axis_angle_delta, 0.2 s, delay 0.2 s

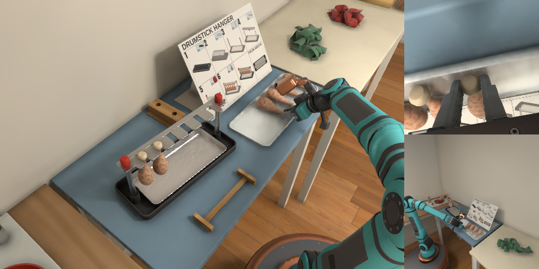R 469 -287 23, 66 10 -74, -15 99 0, 24. Camera 55 539 838, 49 -47 -73, -69 -72 0

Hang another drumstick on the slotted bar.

position: 0.0 0.0 3.1; rotation: 0.17 -0.99 -0.03 1.6; gripper: 2.2
